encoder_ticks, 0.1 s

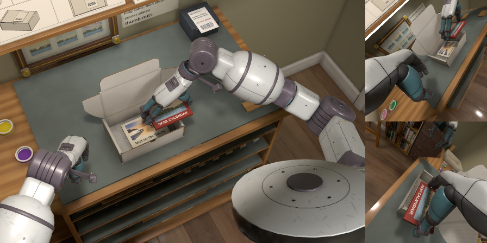R joints 76 33 -48 100 79 -80 -40, 700 -37 945, 10 -1 -100, 0 100 -1, 119, tips 22 -19 149, 30 134 152, 6 133 154. L joints 71 76 -46 127 71 -62 19, 601 297 1012, 0 1 -100, -87 50 0, 50, tips 21 -23 153, 30 -93 154, 6 -93 155. Torso joints 462. Base. Camera -50 345 2261, 45 -26 -85, -46 -89 3
2916,2422,1506,3191,2952,1140,1588,119,22,-19,149,30,134,152,6,133,154,2856,2910,1530,3497,2856,1343,2269,50,21,-23,153,30,-93,154,6,-93,155,462,0,0,2048

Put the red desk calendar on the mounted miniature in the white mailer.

2929,2363,1481,3155,2916,1153,1604,117,21,-3,154,30,123,155,6,128,154,2856,2910,1530,3497,2857,1344,2269,50,21,-23,153,30,-93,155,6,-93,155,462,0,0,2048
